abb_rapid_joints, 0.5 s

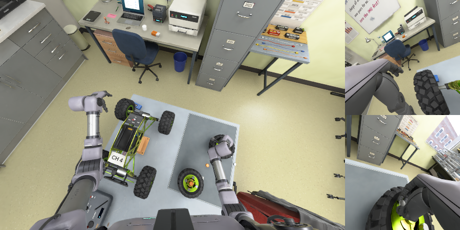R joints -15 6 81 -34 -48 75, 340 -387 857, 0 0 -100, 60 -80 0, 10, tips 14 33 124, 21 58 125, 5 58 125, -12 43 55, -28 40 51. L joints 21 22 82 23 -67 -3, 593 424 1073, 0 0 -100, -100 0 0, 96, tips 15 12 123, 26 -105 124, 5 -106 125, -16 -106 122, -40 -102 103. Torso joints 686. Base. Camera 216 -2 1773, 36 -1 -93, -4 -100 0
T_ROB_R: MoveAbsJ [-15.1,5.5,80.8,-33.6,-48.1,74.5], vmax, fine, tool0;
T_ROB_R: g_MoveTo 9.7;
T_ROB_R: Set_thumb [13.7,33.4,123.9];
T_ROB_R: Set_index [21.4,58.3,125.1];
T_ROB_R: Set_middle [5.0,57.9,125.2];
T_ROB_R: Set_ring [-11.8,43.0,55.3];
T_ROB_R: Set_little [-27.8,40.3,51.0];
T_ROB_L: MoveAbsJ [21.5,21.6,82.2,22.7,-67.2,-3.1], vmax, fine, tool0;
T_ROB_L: g_MoveTo 96.0;
T_ROB_L: Set_thumb [15.0,12.0,123.1];
T_ROB_L: Set_index [25.9,-105.4,124.4];
T_ROB_L: Set_middle [5.0,-106.2,125.3];
T_ROB_L: Set_ring [-16.1,-106.3,121.7];
T_ROB_L: Set_little [-39.7,-102.0,103.2];
Set_torso [685.6];
Set_base [0.0,0.0,0.0];

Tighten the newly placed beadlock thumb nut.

T_ROB_R: MoveAbsJ [-9.7,2.6,76.5,-37.9,-62.5,92.5], vmax, fine, tool0;
T_ROB_R: g_MoveTo 0.0;
T_ROB_R: Set_thumb [18.7,56.4,114.9];
T_ROB_R: Set_index [20.5,45.0,120.1];
T_ROB_R: Set_middle [5.0,45.4,118.8];
T_ROB_R: Set_ring [-11.6,42.6,55.7];
T_ROB_R: Set_little [-27.6,40.4,51.0];
Set_base [0.1,-0.1,0.0];
